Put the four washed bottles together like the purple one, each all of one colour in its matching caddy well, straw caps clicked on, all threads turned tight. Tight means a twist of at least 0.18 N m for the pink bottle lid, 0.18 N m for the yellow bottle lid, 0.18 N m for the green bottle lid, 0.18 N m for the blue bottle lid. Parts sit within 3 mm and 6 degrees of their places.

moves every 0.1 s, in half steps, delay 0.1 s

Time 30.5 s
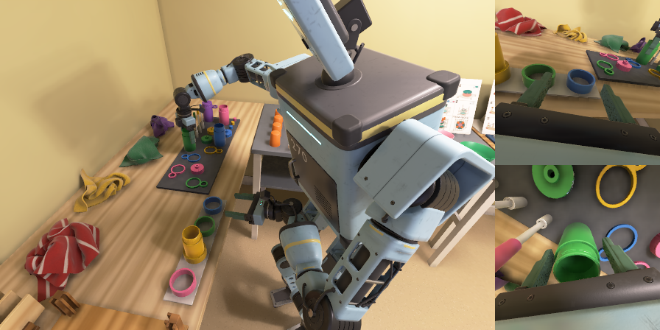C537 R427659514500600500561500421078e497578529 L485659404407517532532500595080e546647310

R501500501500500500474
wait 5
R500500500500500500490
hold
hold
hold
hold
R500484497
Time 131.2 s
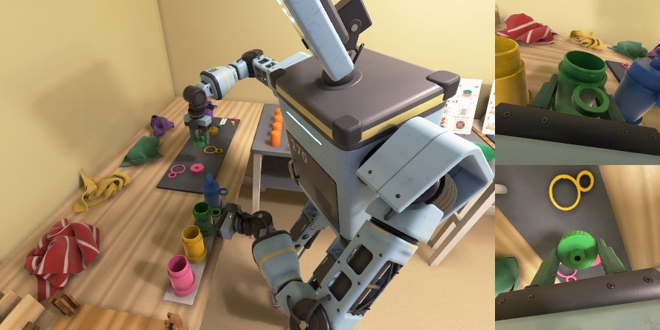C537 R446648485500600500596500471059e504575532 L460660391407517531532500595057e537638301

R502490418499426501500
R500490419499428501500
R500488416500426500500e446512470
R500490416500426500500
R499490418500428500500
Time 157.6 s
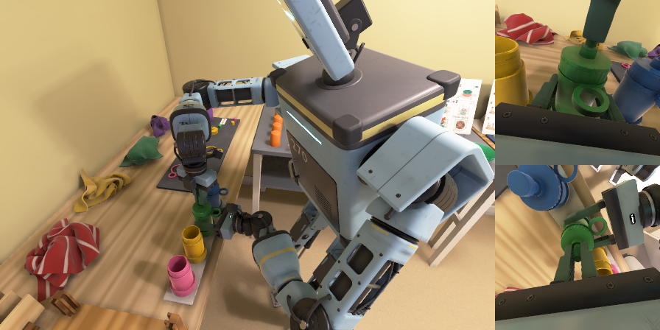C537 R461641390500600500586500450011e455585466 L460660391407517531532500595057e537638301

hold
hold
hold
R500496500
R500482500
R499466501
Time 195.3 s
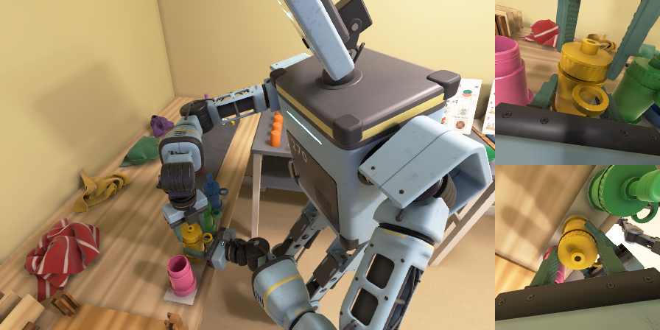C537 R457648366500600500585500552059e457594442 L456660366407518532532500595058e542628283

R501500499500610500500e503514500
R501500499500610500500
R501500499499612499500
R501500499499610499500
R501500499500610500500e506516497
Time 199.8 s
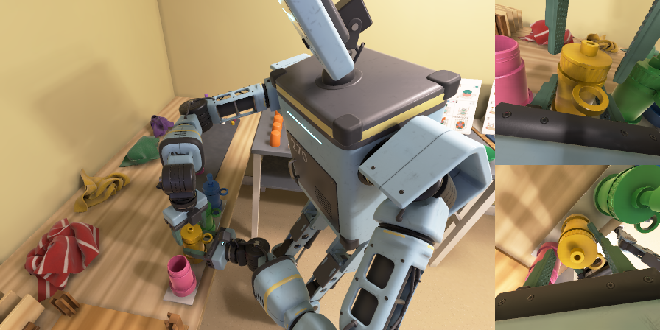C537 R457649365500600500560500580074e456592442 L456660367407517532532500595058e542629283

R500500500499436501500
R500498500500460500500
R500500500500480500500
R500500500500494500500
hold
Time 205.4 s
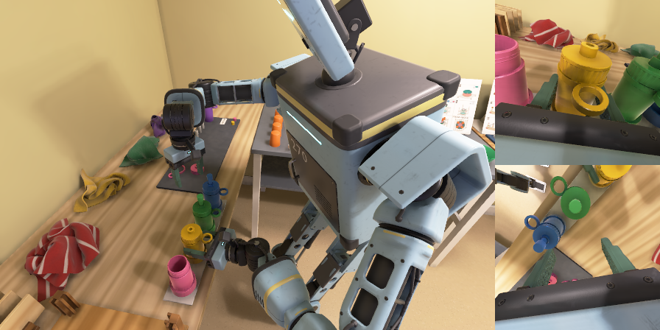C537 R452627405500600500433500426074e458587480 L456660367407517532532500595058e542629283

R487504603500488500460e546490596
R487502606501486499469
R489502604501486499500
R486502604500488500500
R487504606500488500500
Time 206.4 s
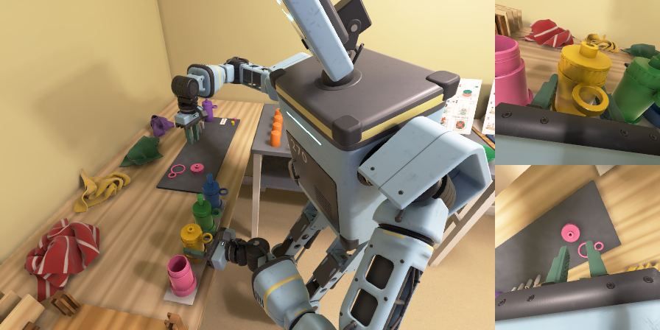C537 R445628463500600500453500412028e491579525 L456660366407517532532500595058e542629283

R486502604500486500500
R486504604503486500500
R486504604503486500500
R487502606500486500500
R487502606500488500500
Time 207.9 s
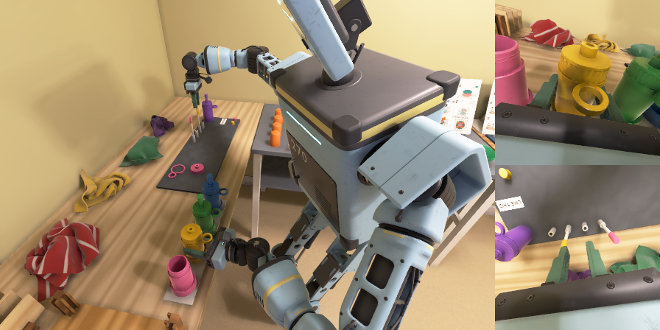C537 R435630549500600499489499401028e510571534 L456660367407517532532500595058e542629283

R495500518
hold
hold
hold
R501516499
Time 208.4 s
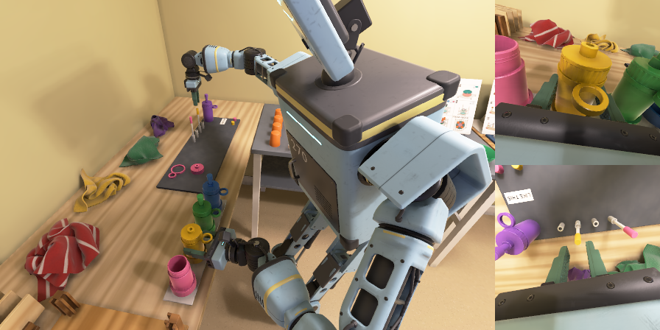C537 R434630555500600500490500400028e507572533 L456660367407517532532500595058e542629283

R501532499
R501542499
R501546499
R501540499
R500528500
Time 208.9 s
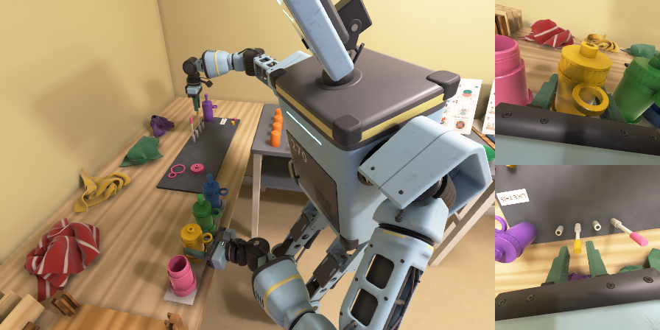C537 R434640555501600500490500400028e507574533 L456660367407517532532500595058e542629283

R501514501
hold
R500500500
R500500500500498500481
hold
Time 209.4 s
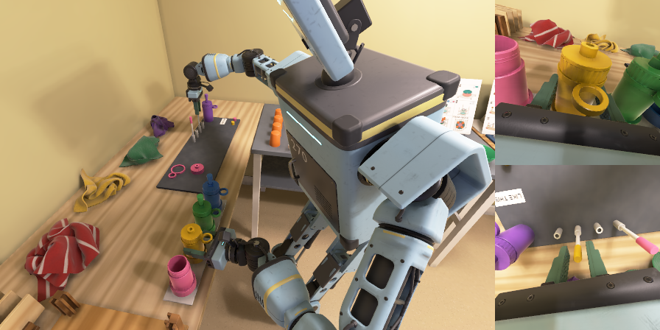C537 R434643555500600500490500400028e506574533 L456660367407517532532500595058e542629283

hold
R500500500500502500496
hold
R500500500500500500496
hold
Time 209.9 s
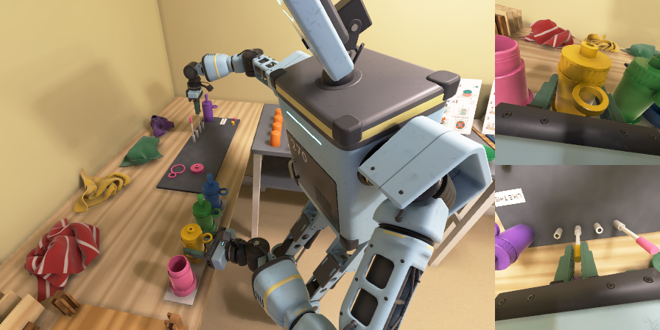C537 R434643555500600500491500400011e506574533 L456660367407517532532500595058e542629283

hold
R500482500
R500462500
R500448500
R499444499
R499454496500496500500
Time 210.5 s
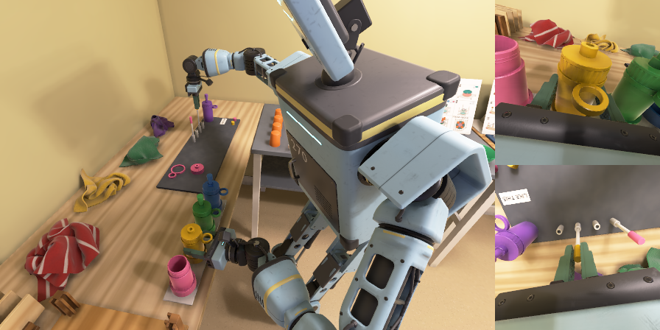C537 R434634555500600500491500400011e507573533 L456660367407517532532500595058e542629283

R501468489500490500500
R505472461500484500500
R508470428500480500500
R512470406500482500500e524496508
R513474397499484499500
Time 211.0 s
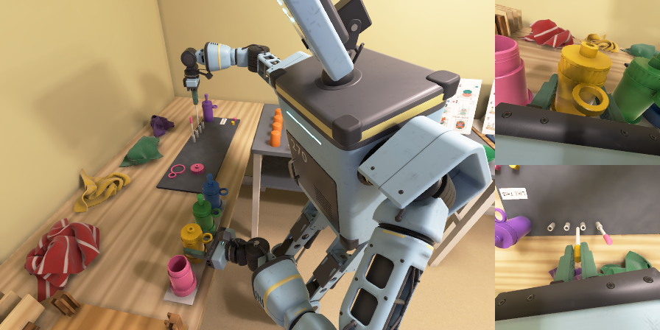C537 R436624540500600501505501400011e513570535 L456660366407517532532500595058e542629283

R513478394497486500500
R514484393497488500500
R514484393499488499500
R513484392499486499500
R513484392499486499500
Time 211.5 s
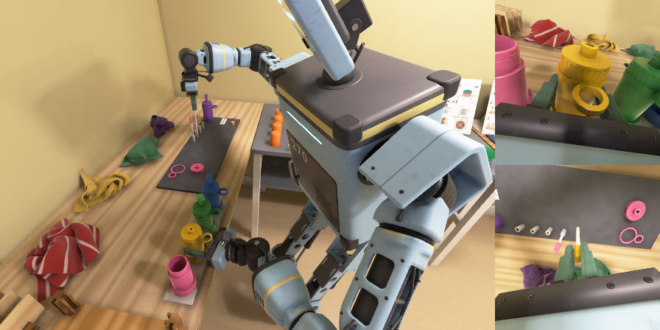C537 R439619511500600501518501402011e512570535 L456660367407517532532500595058e542629283

R513484392499484499500
R513484392499482501500
R513484394499484501500
R513484394499484499500
R513484392499482499500
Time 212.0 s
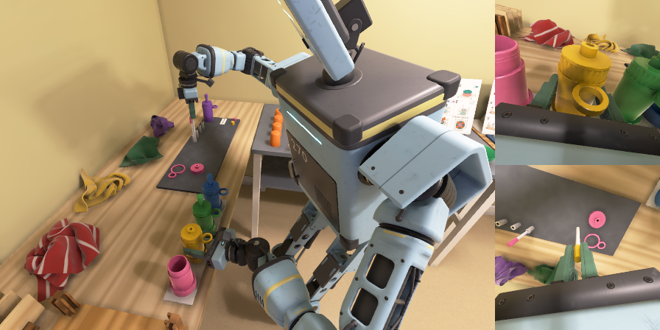C537 R443615484499600500532501405011e503572532 L456660367407517532532500595058e542629283

R513486392499482499500
R514484393500484500500e427514455
R513484394500484500500e426508448 Le494498500
R511484393500482500500e424508436
R513484392499482499500e427506431
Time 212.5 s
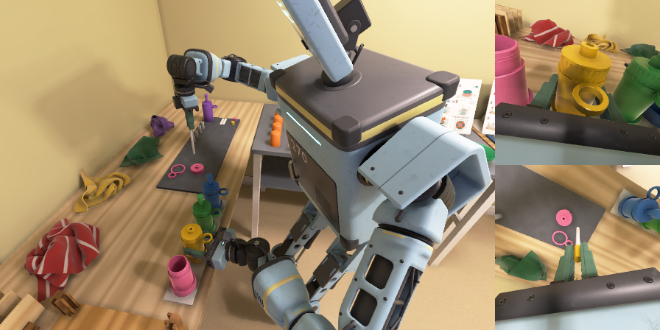C537 R446610454500600500547501412011e484577520 L456660367407517532532500595058e542629283

R513486394499484499500e432496427
R514484393500484500500e436478426
R513484394499482501500e445464423
R513484394497482500500e452458420
R513484394499484499500e455464411
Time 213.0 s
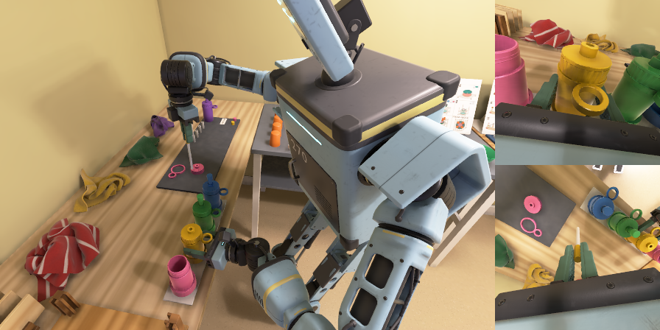C537 R450606424500600500561500421011e465573499 L456660366407517532532500595058e542628283

R514484393500484500500e460474404
R514484393499484501500e470466404
R513486394499486501500e478464404
R513490394500488500500e481478398
R513494392500486500500e487488396
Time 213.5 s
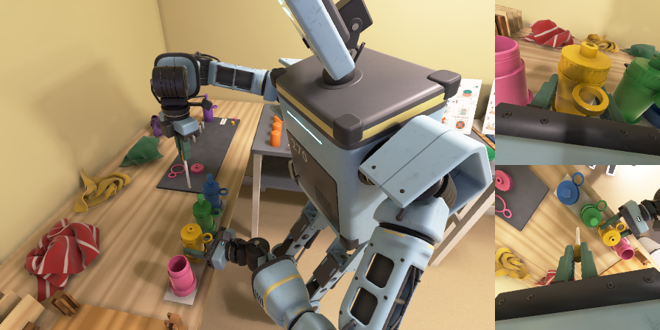C537 R453602394500600501572500431011e456563472 L456660367407517532532500595058e542628283

R513500392499482501500e494494395
R511510399497480500500e501500405
R509524411497478500500
R506532441499480501500
R504538472499484501500
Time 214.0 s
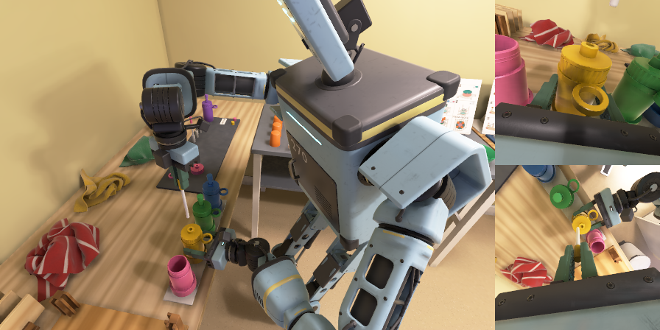C537 R457606366500600500584500446011e455563442 L456660366407517532532500595058e542628283

R500534494
R500524500500496500500
R500512500
R500504500500500500500
R500500500
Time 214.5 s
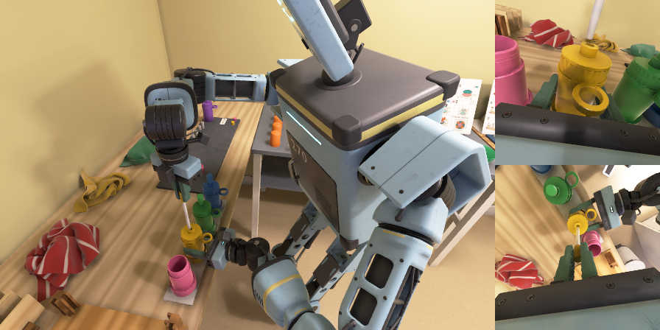C537 R457611365500600500587500450011e455566441 L456660367407517532532500595058e542628283

hold
hold
R501504501
R504508504
R504512504
R501512501
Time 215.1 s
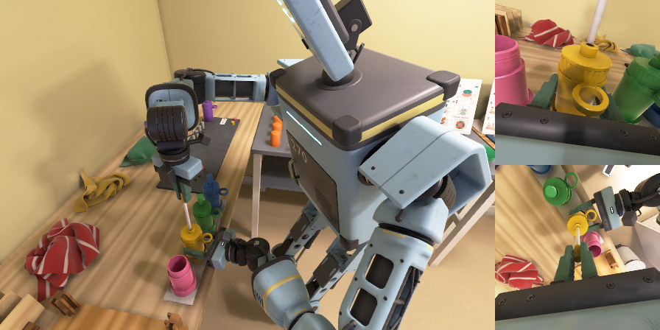C537 R458613366500600500586500450011e454567442 L456660367407517532532500595058e542628283

hold
hold
hold
R500516500
R500534500
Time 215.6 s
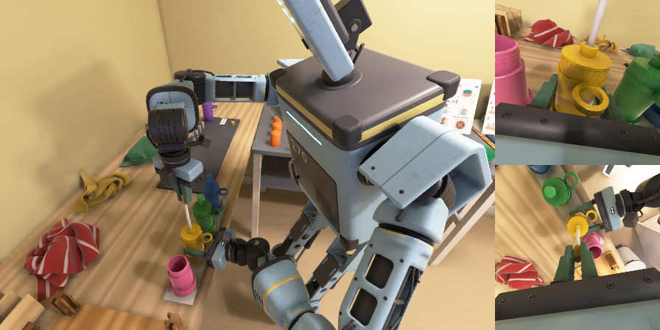C537 R457614366500600500586500450011e454568442 L456660367407517532532500595058e542628283

R500552500
R500562500
R501568499e500530503
R500566500
R500560500
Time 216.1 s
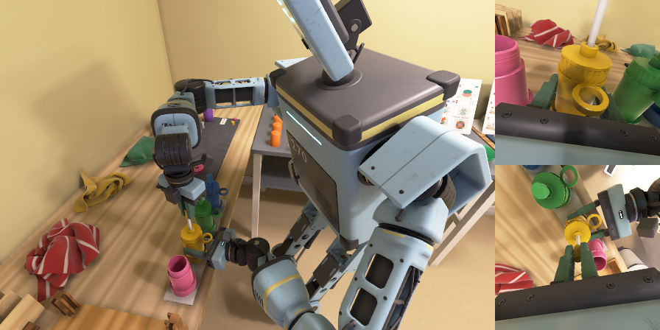C537 R457630366500600500586500450011e454575442 L456660366407517532532500595058e542628283

R500550500
R500534500
R501522499
hold
R500502500499500499500
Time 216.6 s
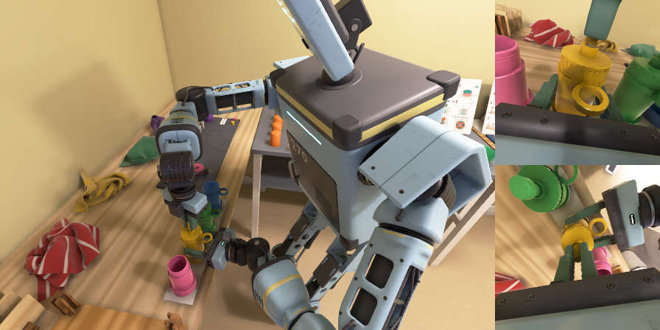C537 R457640366500600501586501450011e455582442 L456660367407517532532500595058e542628283

R500500500
hold
R500500500500500500517
hold
hold
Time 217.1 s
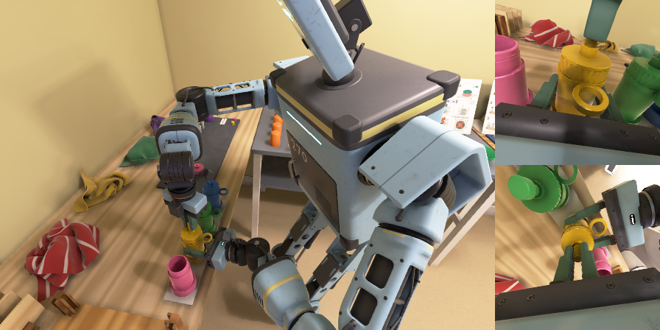C537 R457641366500600500586500450027e454582442 L456660366407517532532500595058e542628283

hold
R500496500
R500482500
R500466503
R497452511
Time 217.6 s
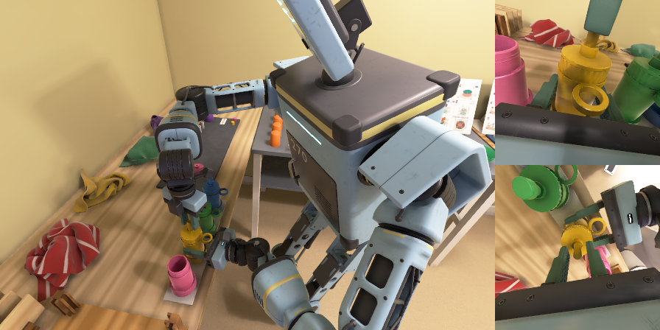C537 R457637366500600500586500450028e454580443 L456660367407517532532500595058e542628283

R492446524
R484456554e493470552
R476474584e496478582
R473492599
R472502603
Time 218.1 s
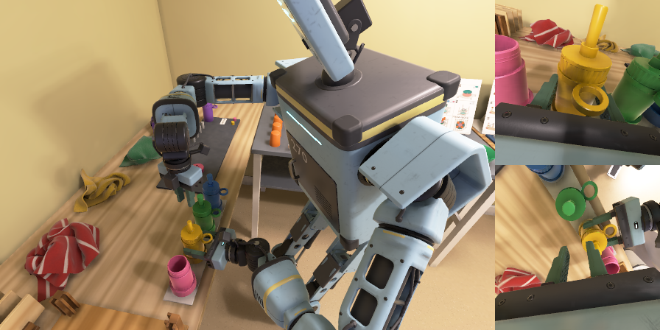C537 R452627383500600499586500450028e453575460 L456660366407517532532500595058e542628283

R472512603
R472512603
R476516605e527502596
R479516602e532500592
R483516604e539502591
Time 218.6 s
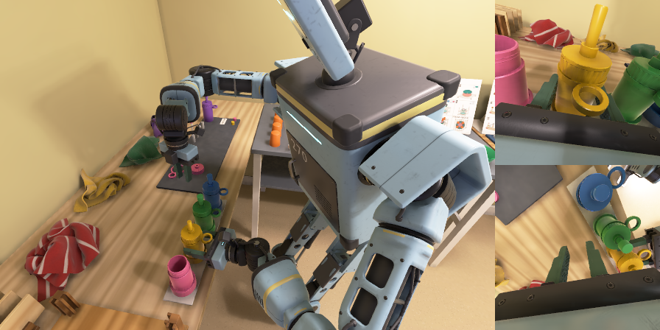C537 R446630409500600499586499450028e458576482 L456660367407517532532500595058e542628283

R489516607501500501508
R494516607
R500518605
R504518606501500499500
R509516605
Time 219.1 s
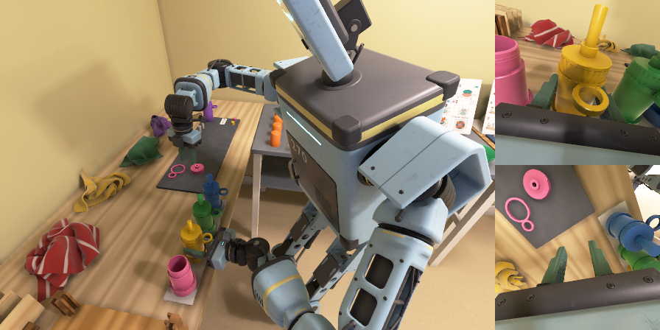C537 R444636442500600500586500450036e475578512 L456660367407517532532500595058e542628283

R514518606
R517518606
R521516605
R524516602
R526518603
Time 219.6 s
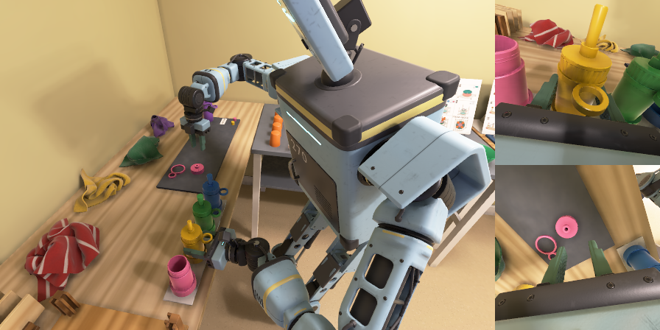C537 R449640471500600500586500450036e498576529 L456660367407517532532500595058e542628283

R527518602
R528516603
R527516602e580490523
R527516602e577494517
R527516602
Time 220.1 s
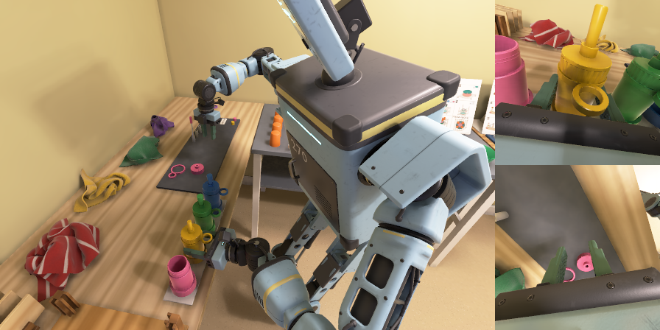C537 R457645500500600500586500450036e522573537 L456660367407517532532500595058e542628283

R527518602
R526516603
R527518605e551494503
R528518603e544500501
R526516603e535498500
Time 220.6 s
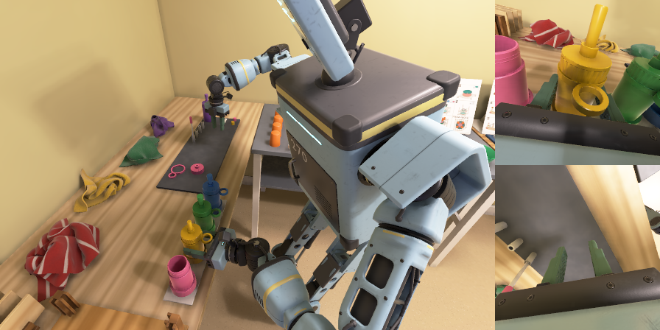C537 R464650526500600499586500450036e535570539 L456660366407517532532500595058e542628283

R528518603e526498499
R527516605e523500498
R528518603e513504499
R524516602e503506500
R527518602e496510501
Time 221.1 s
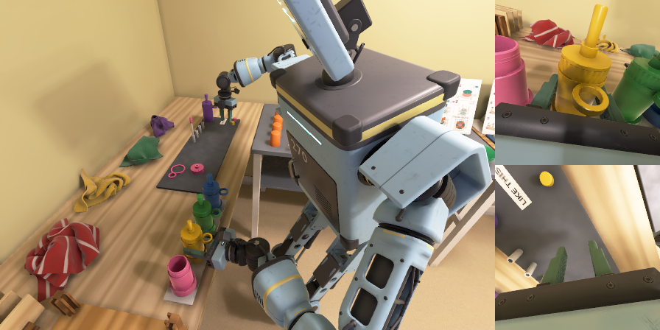C537 R473655557500600499586500450036e541571539 L456660366407517532532500595058e542628283

R525516596e490512501
R522514588e483516502
R516510566
R511506542
R506502519
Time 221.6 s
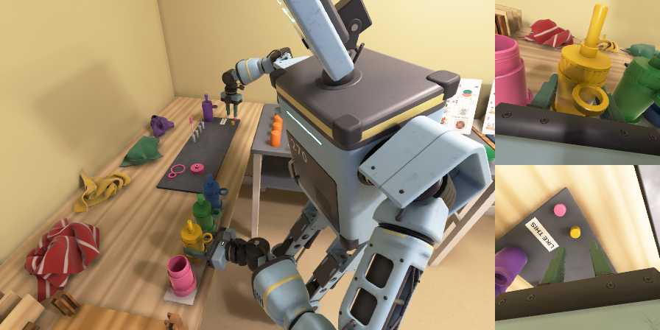C537 R478658577500600499586500450036e538574539 L456660367407517532532500595058e542628283

hold
R500500500
hold
R500504500
R500518500
R500534500
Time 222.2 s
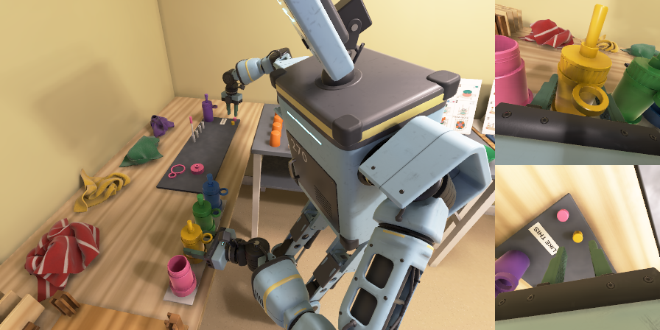C537 R479659578500600500586500450036e537574539 L456660367407517532532500595058e542628283

R500548500
R500554500
R500546500
R500530500
R501514499
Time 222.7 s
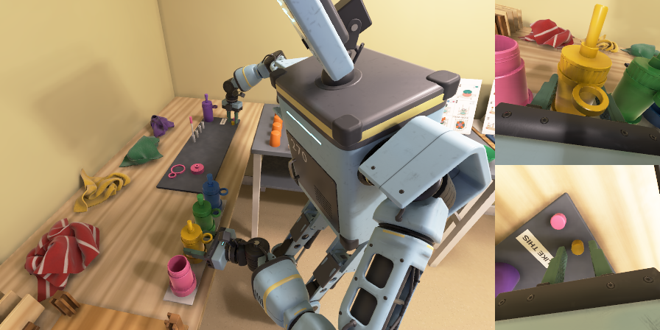C537 R478672579500600500586500450036e531578538 L456660367407518532532500595058e542628283

R500504500
hold
R500500500500500500473
hold
hold
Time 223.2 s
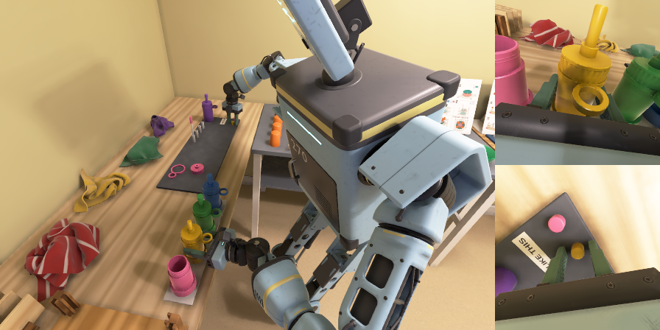C537 R478673578500600500586500450025e531578538 L456660367407517532532500595058e542628283

hold
hold
hold
R500488497
R498474489
R493466463
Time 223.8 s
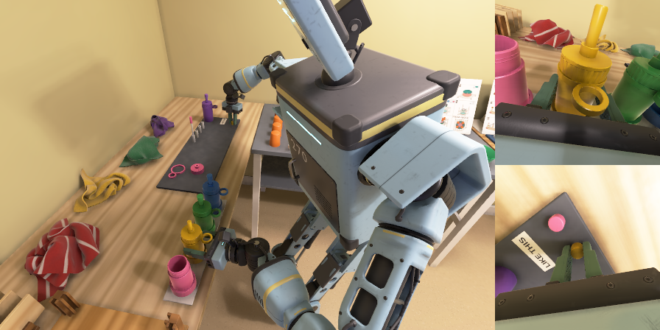C537 R478671578500600500586500450019e533577539 L456660367407517532532500595058e542628283

R491466436
R486466416
R483470403e528484499
R483474397e523490498
R481476396
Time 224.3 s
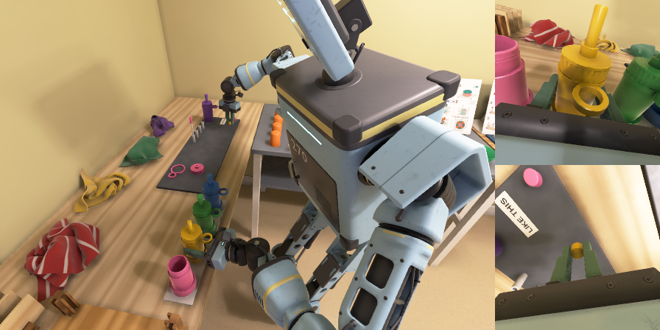C537 R475663560500600500586500450019e540572539 L456660367407517532532500595058e542628283

R483478394
R483480394
R481480396e487500501
R483480394e480506502
R481480396e472506501
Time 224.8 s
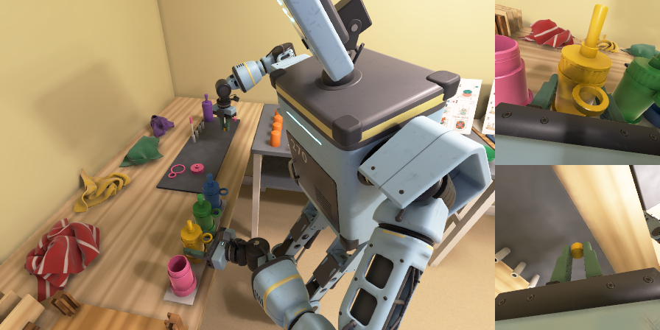C537 R470656531500600501586500450019e540570539 L456660367407517532532500595058e542628283

R481480396
R484480396
R484478396
R481480396
R481480396
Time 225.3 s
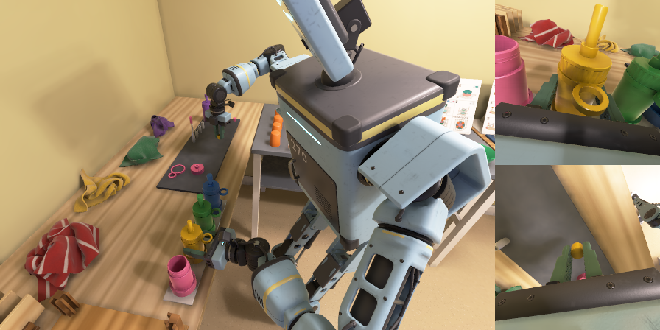C537 R465650499500600501586500450019e524572538 L456660366407517532532500595058e542628283

R483480397
R483480397
R483480394
R483480397
R483480397e405510454
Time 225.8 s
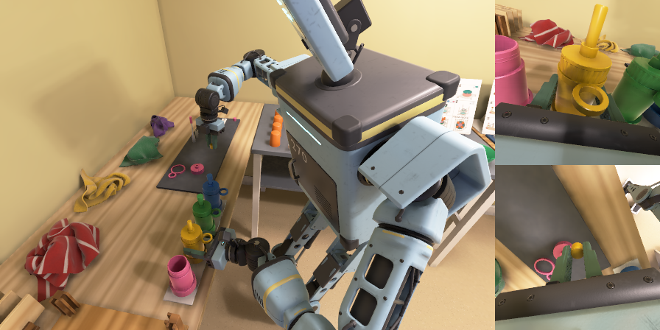C537 R460644470500600500586500450019e500576530 L456660367407517532532500595058e542628283

R481480396
R480480397
R483480394
R483480397
R483480397
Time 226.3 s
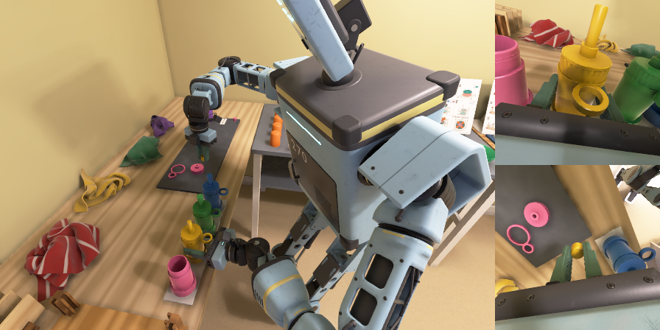C537 R455639443500600501586500450019e479578516 L456660367407517532532500595058e542628283

R484480396e430494410
R486480394e438490407
R489480395e447492405
R491478395e456492403
R493480393e463494399
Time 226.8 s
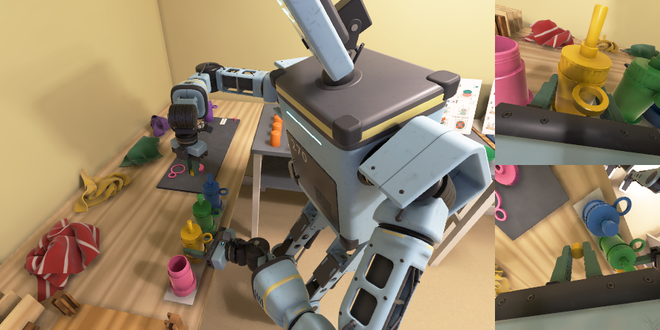C537 R451633414500600501586500450019e461576490 L456660366407517532532500595058e542628283

R497480395e471492399
R506482395e477492400
R511480396e485490400
R520480396e493490399
R525482402e499490404
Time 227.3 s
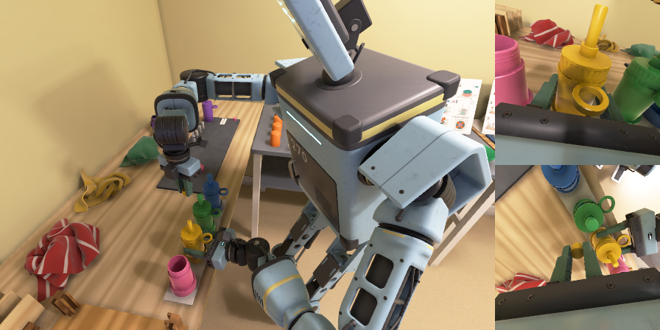C537 R452627382500600501586500450019e453573455 L456660367407517532532500595058e542628283

R523494420e503498422
R516500440e504500442
R509510468
R503514489
R500510497
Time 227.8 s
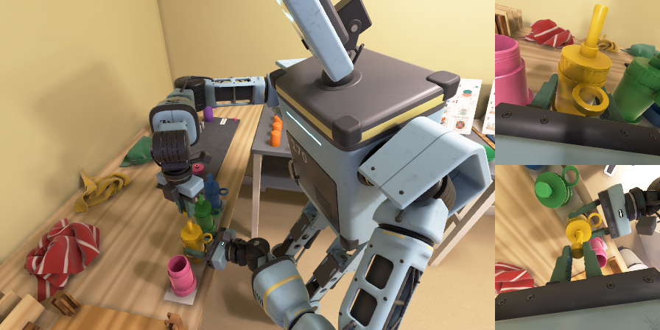C537 R457627365500600501586500450019e454573442 L456660366407517532532500595058e542628283

hold
hold
R501512501
R501522501
R500522500
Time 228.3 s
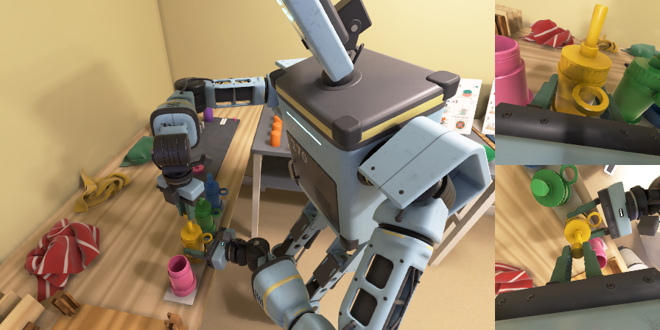C537 R457630365500600500586500450019e454576442 L456660366407517532532500595058e542628283

R500516500
R500514500
R500512500
R500514500
R500516500
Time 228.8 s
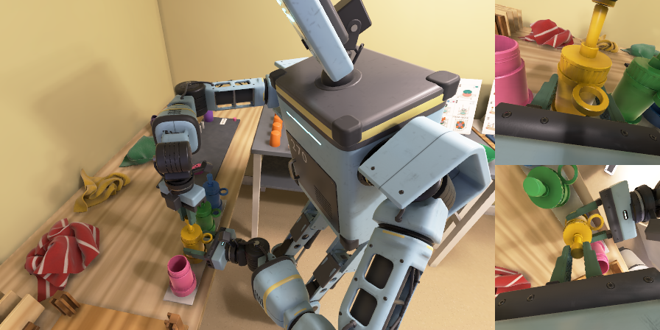C537 R457634365500600500586500450019e454578442 L456660367407517532532500595058e542628283

R500518500
R501520499
R501520499
R501522501
R501522501
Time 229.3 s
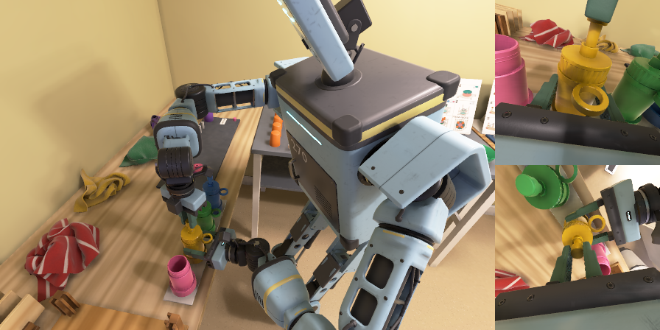C537 R457637365500600500586500450019e454579442 L456660366407517532532500595058e542628283

hold
R501512501
R501502501
R500492500
R500486500
R500486500
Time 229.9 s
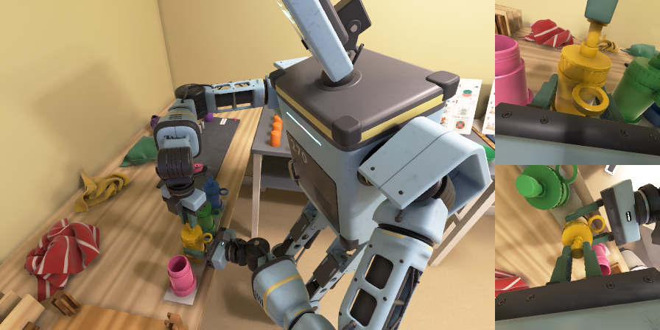C537 R457637365500600500586500450019e454579442 L456660367407517532532500595058e542629283

hold
hold
hold
R500508500 L500500500500500500522
R500514500 L503500500
R500512500 L514500495
